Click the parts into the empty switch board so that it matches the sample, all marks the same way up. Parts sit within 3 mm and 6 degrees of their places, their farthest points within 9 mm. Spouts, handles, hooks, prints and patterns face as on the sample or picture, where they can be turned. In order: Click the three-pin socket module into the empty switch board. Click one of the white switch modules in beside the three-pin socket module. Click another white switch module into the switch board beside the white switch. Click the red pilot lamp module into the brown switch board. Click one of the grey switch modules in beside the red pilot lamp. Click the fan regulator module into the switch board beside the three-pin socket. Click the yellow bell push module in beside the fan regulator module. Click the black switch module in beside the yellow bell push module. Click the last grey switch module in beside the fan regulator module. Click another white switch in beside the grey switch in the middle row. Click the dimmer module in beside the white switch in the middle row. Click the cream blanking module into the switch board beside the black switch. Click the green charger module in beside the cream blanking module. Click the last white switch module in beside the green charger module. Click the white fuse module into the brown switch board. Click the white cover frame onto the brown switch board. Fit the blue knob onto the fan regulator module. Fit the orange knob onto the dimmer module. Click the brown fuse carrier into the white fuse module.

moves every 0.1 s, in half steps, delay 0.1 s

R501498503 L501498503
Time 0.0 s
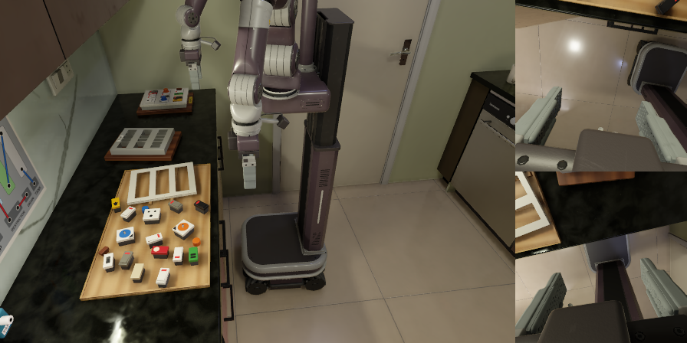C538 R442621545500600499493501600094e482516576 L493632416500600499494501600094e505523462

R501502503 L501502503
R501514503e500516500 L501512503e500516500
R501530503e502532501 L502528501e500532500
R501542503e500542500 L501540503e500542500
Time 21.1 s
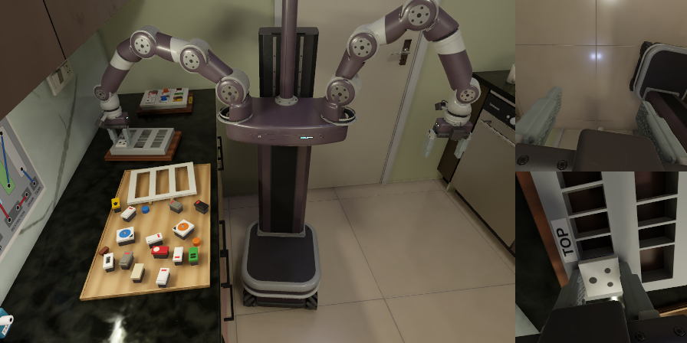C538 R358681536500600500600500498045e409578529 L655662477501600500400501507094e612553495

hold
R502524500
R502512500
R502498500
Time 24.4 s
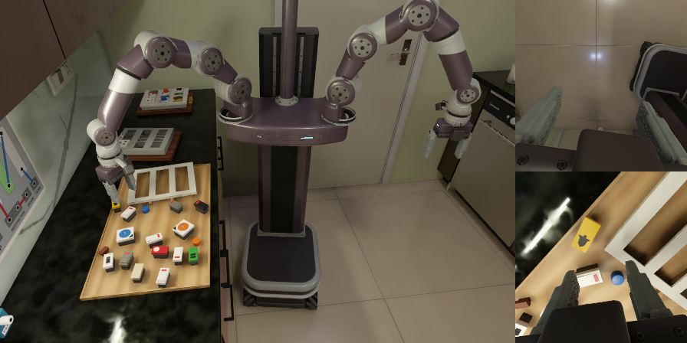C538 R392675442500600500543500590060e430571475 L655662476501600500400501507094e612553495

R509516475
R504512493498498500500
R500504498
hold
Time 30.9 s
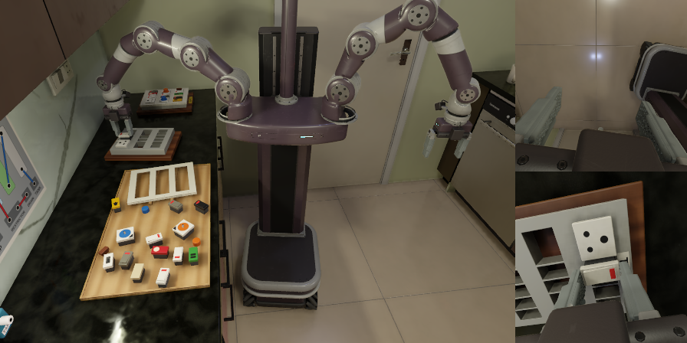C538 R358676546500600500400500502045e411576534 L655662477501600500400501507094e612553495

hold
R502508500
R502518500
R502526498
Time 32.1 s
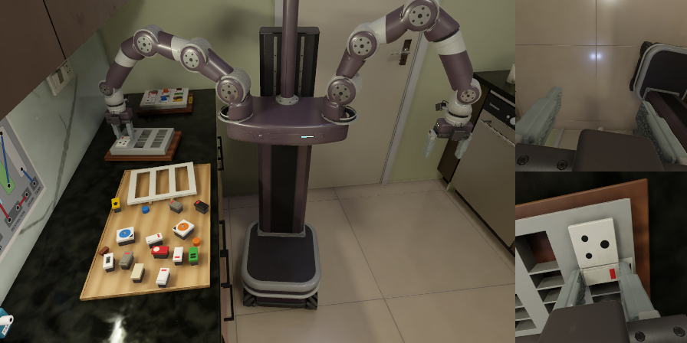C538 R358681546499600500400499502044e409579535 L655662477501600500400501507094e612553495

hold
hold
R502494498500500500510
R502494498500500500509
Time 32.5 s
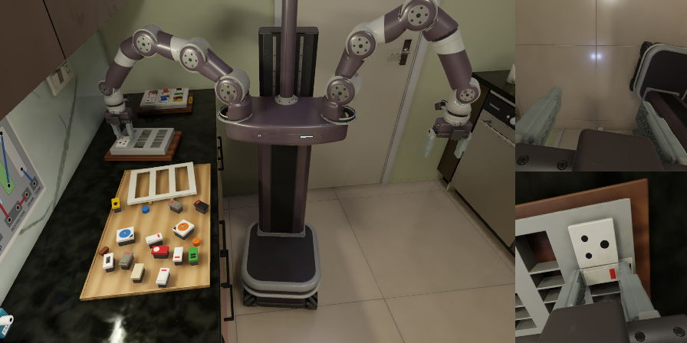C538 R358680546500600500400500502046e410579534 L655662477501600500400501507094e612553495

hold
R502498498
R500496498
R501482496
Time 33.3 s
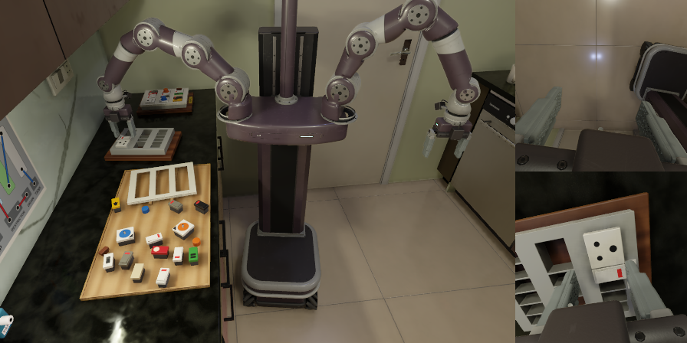C538 R362674540500600500400500504059e412573532 L655662477501600500400501507094e612553495

R552496405500514498500
R551498407500520498500
R551498407500524500500
R553498407498528500500
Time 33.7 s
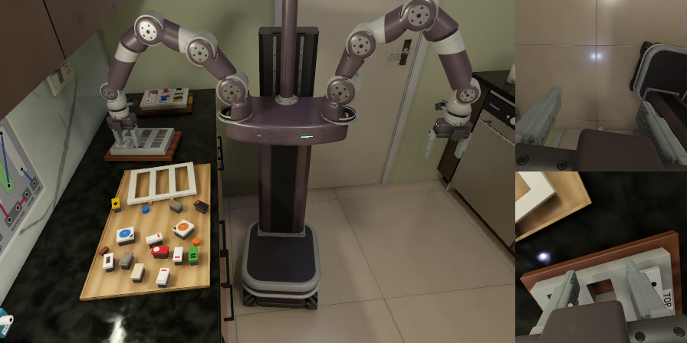C538 R372674519500600501401500517059e418565521 L655662477501600500400501507094e612553495

R553500407498530500500
R551500407498532500500
R550498404498532500500
R549498406498532500500
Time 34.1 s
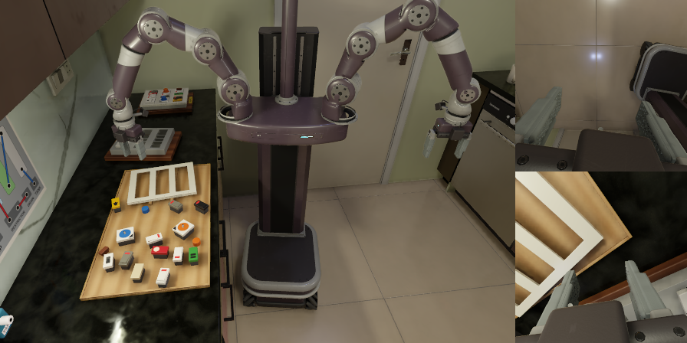C538 R384674499499600500408499539059e423561509 L655662477501600500400501507094e612553495

R551500407500530498500
R553500407500530498500
R551500407498532500500
R549500406498532500500
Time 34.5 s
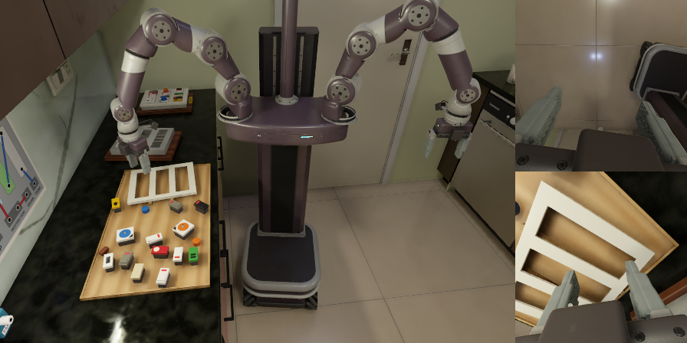C538 R395674479500600501419499559059e429559497 L655662476501600500400501507094e612553495

R549500406498532500500
R551500407498532500500
R551498407498532500500
R549500406498530500500
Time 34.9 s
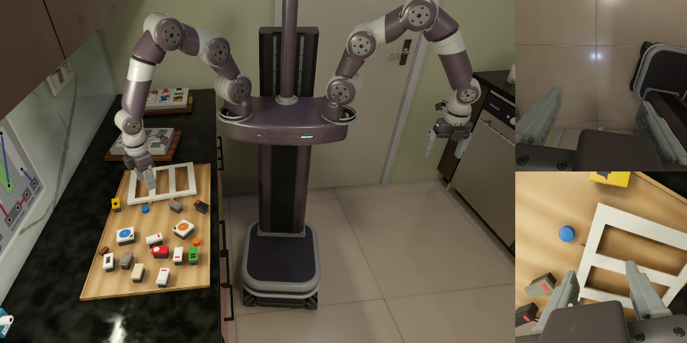C538 R406674459500600501436499577059e436560486 L655662476501600500400501507094e612553495

R549500406498530500500
R551500407498532500500
R549498406498532500500
R549500406498532500500
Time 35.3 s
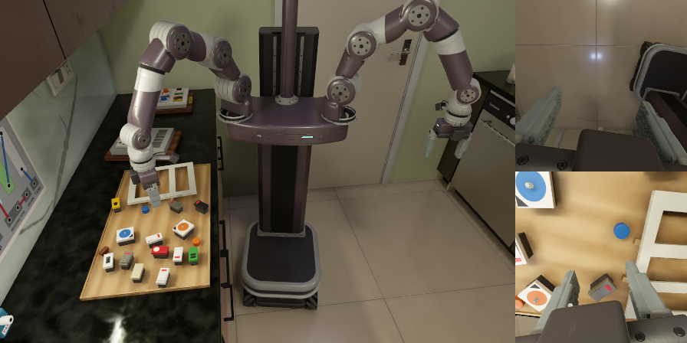C538 R417674438500600501455499589059e443562475 L655662476501600500400501507094e612553495

R549500406498532500500
R549500406498530500500
R551500407498528500500
R551500407498524500500
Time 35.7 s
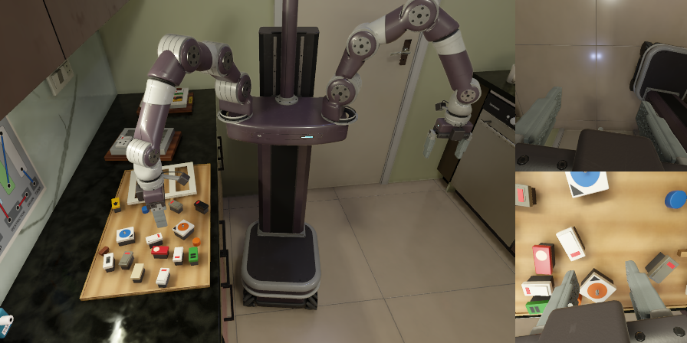C538 R428674418500600501477499597059e449568464 L655662476501600500400501507094e612553495

R549500408498520500500
R543506417498516500500
R536510430496512499500
R524514454
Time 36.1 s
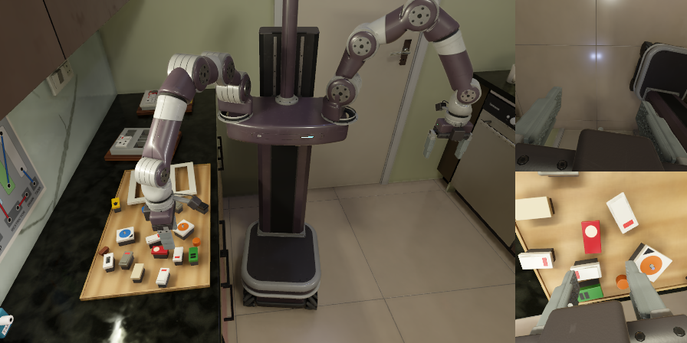C538 R438674399500600501491499600059e455577454 L655662476501600500400501507094e612553495

R513516476498502500500
R504512491
hold
hold
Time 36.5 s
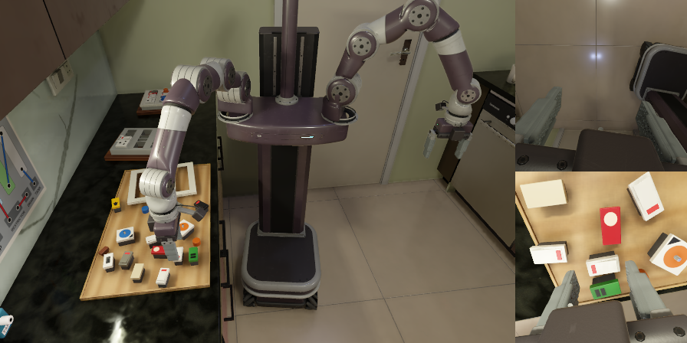C538 R441677394500600500493500600059e457583450 L655662476501600500400501507094e612553495

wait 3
R497498503
hold
R499498504
hold
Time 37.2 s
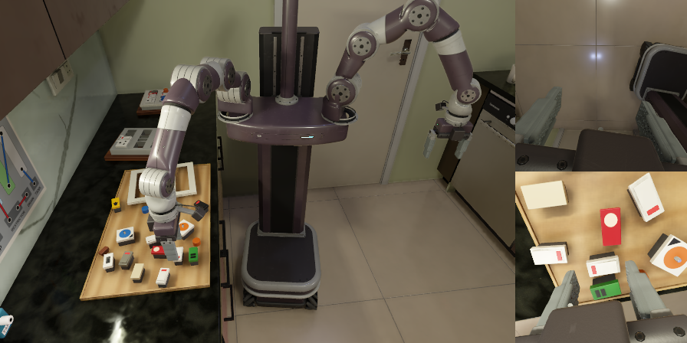C538 R441677394500600500493500600059e457583450 L655662476501600500400501507094e612553495

hold
R499512504
R499524506
R499530506
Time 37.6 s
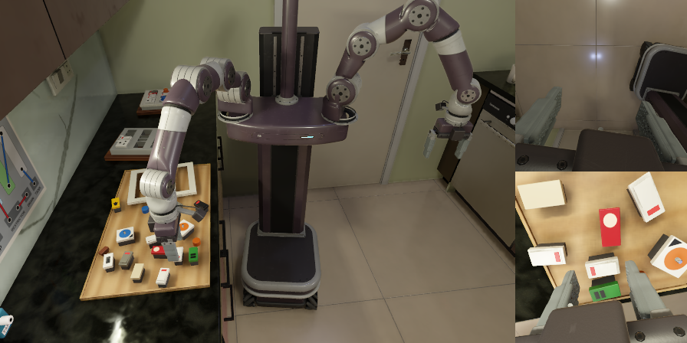C538 R441679395500600500493500600059e457583450 L655662476501600500400501507094e612553495

R499528504
R500518502
R500506502
R500500502
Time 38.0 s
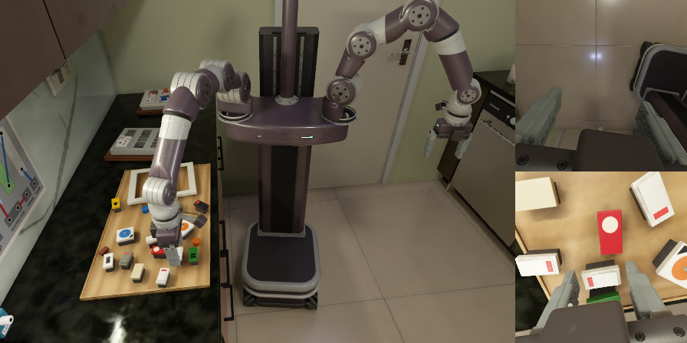C538 R441684395500600500493500600059e456586449 L655662476501600500400501507094e612553495

R500498502500500502460
R500498502500500502460
R500498502500500500460
hold
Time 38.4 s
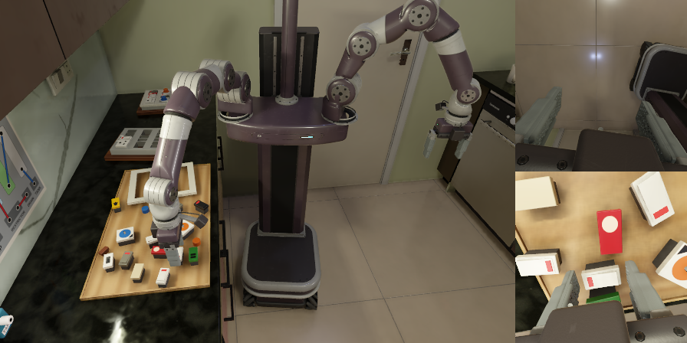C538 R441684395500600500493500600051e457586449 L655662476501600500400501507094e612553495

R498498502498500500460
R498498502498500500490
R500496502500500500490
R500480502500500500490
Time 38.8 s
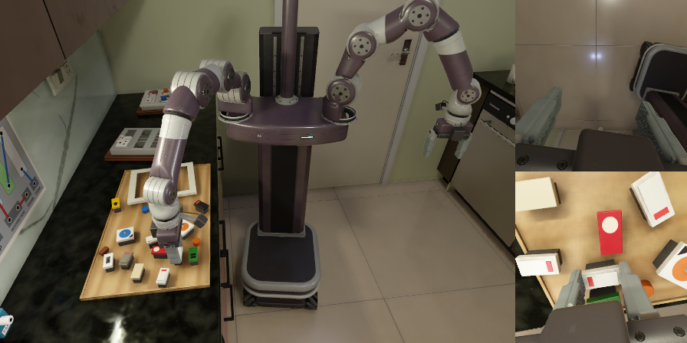C538 R441684395500600500493500600045e457586449 L655662476501600500400501507094e612553495

R499458504
R494434511
R487424524502502500500
R474440554502506500500
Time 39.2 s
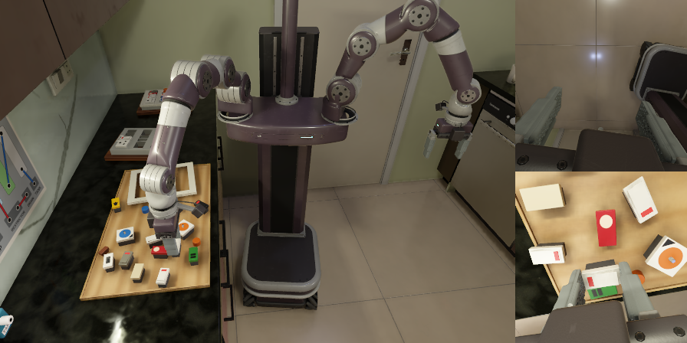C538 R440674396500600499493501600045e457580451 L655662476501600500400501507094e612553495

R457466583500510498500
R450486596500516498500
R450496598502520500500
R450500598502526500500
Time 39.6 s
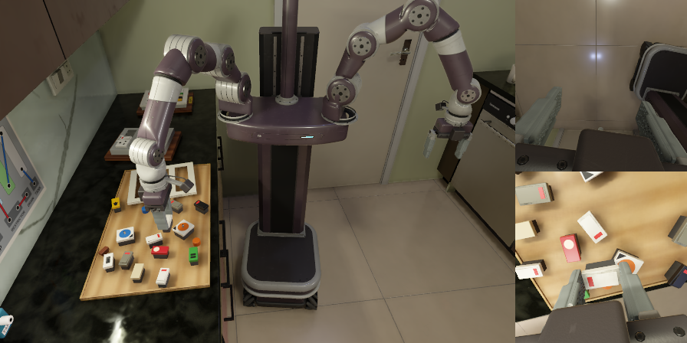C538 R431668413500600499502501600045e453568462 L655662476501600500400501507094e612553495

R449500599502530500500
R449498599502534500500
R449498599502534500500
R449500599502534500500
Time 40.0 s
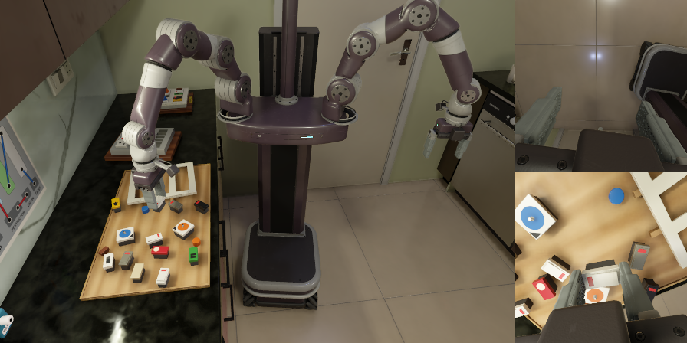C538 R420668434500600499525501597045e448561473 L655662476501600500400501507094e612553495

R450500598502534500500
R450498598502536500500
R450500598502536500500
R450500598502534500500
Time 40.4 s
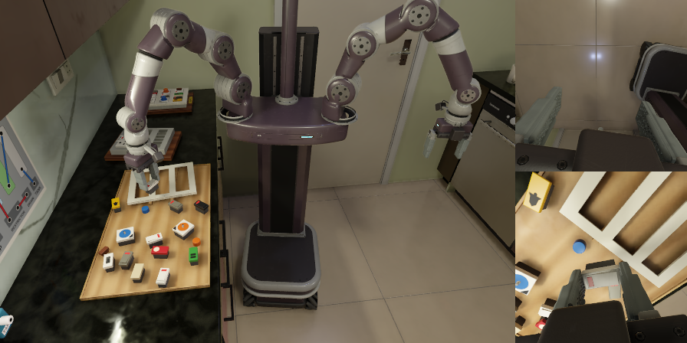C538 R409668455500600499549501587045e442557484 L655662476501600500400501507094e612553495

R450500598502534500500
R450500598502536500500
R450500598502536500500
R450500598502534500500
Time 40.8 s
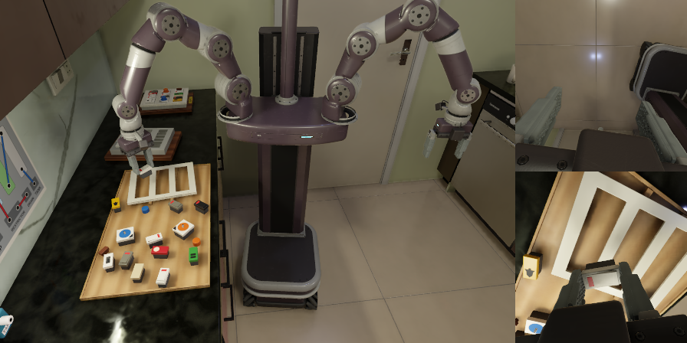C538 R398668476500600499570500571045e436556495 L655662476501600500400501507094e612553495

R450500598502534500500
R450500598502534500500
R450500598502534500500
R448500597502536500500
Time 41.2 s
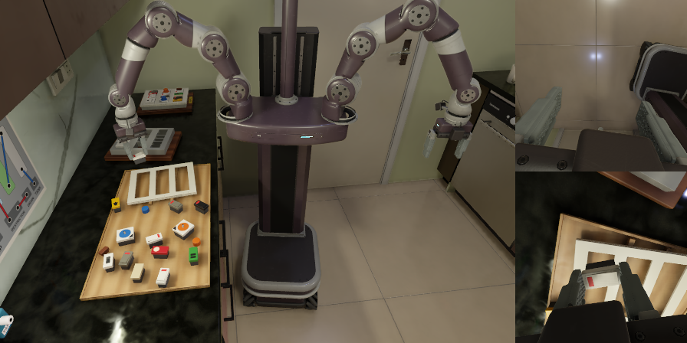C538 R386668499501600499587500549045e429557509 L655662477501600500400501507094e612553495

R448500597502536502500
R450500598502534502500
R450500598502534500500
R450500598502534500500
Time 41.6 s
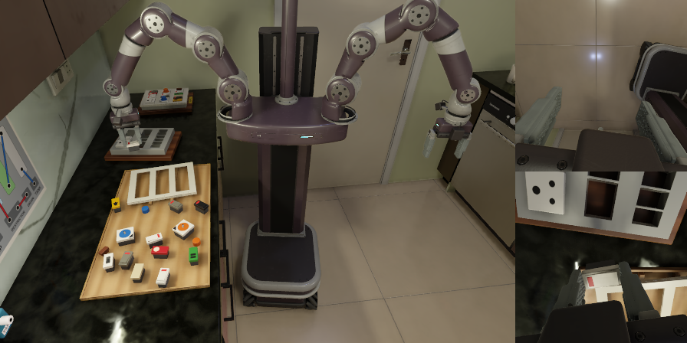C538 R377668517500600499596500528045e424559517 L655662477501600500400501507094e612553495

R450502596502532500500
R448502595502528500500
R450502596502522500500
R454506588502516500500
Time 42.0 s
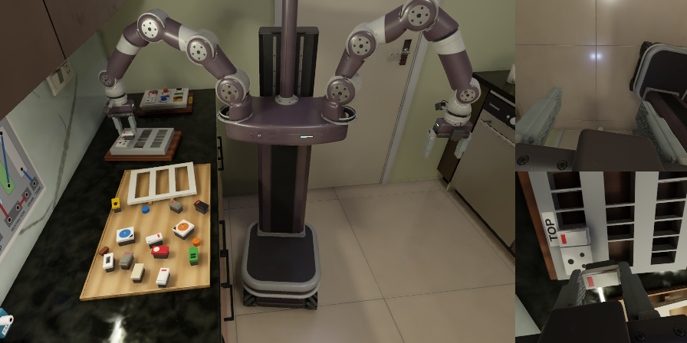C538 R364668541501600499600499504045e417568531 L655662477501600500400501507094e612553495

R461510573502512502500
R475514548502508502500
R489516524
R496512509
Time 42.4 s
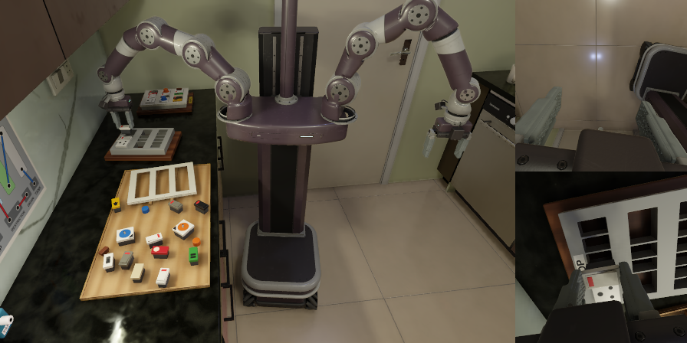C538 R358670552500600499600500498045e414573537 L655662477501600500400501507094e612553495

hold
R500500500
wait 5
R503498497
hold
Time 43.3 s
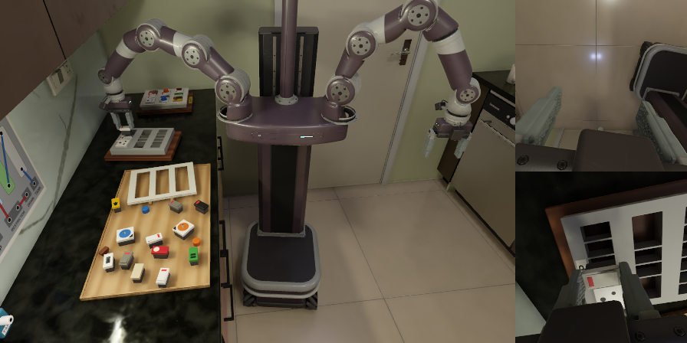C538 R358671552500600500600500498045e413575537 L655662477501600500400501507094e612553495

hold
hold
R502508498
R503518497
R501522496
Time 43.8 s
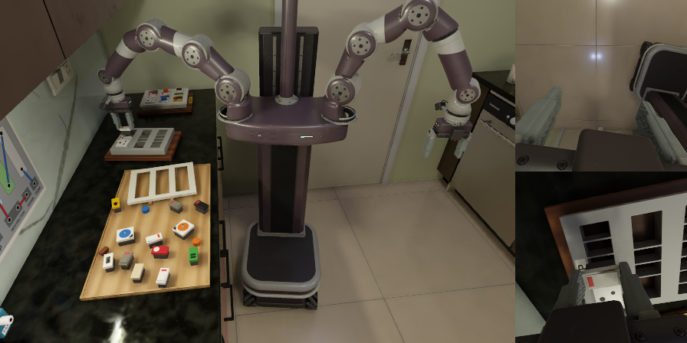C538 R358672552500600500600500498045e413575537 L655662477501600500400501507094e612553495

R500518498
R500510498
hold
hold
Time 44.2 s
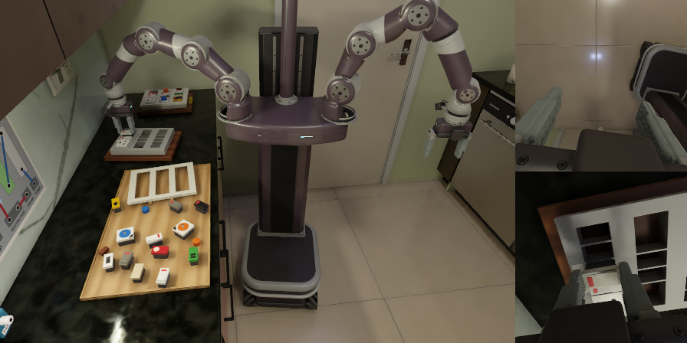C538 R358676552500600500600500498045e411577537 L655662477501600500400501507094e612553495

hold
R502508500
R502518500
R502526498
R502534498
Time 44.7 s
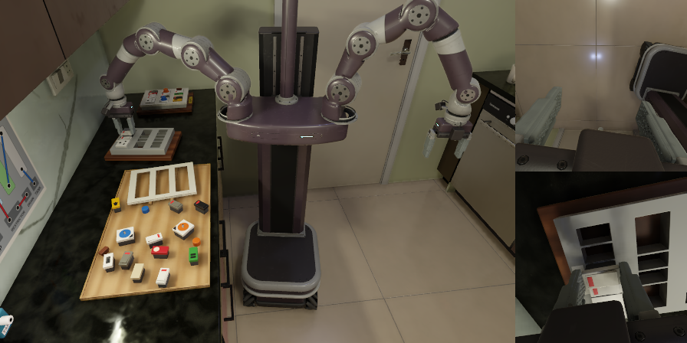C538 R358677552499600500600501498045e411578538 L655662477501600500400501507094e612553495

R500532498
R500538498
R500538498
R500528498
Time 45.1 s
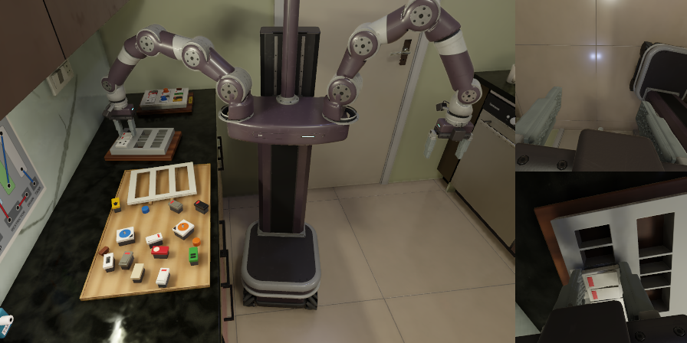C538 R358680552498600500600502498045e410581538 L656662477500600500400500507094e612553495

R500510498
R500498498
R500494498
hold
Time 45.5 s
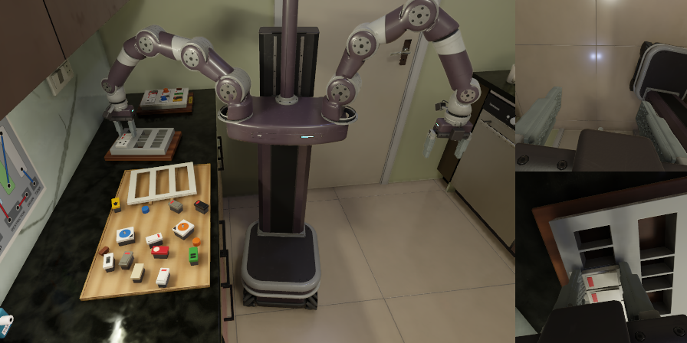C538 R358680552499600500600501498044e410580538 L655662477501600500400501507094e612553495

hold
R500494498500500498510
R500494498500500498509
R502496498
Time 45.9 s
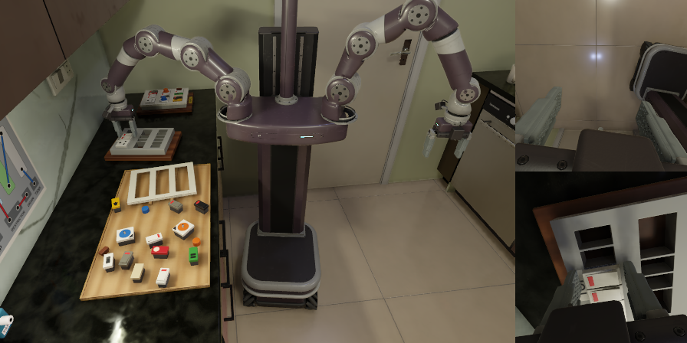C538 R358680552499600500600501498054e410580538 L655661477501600500400501507094e612553495

hold
R502496498
R503480497
R507466487500500500506
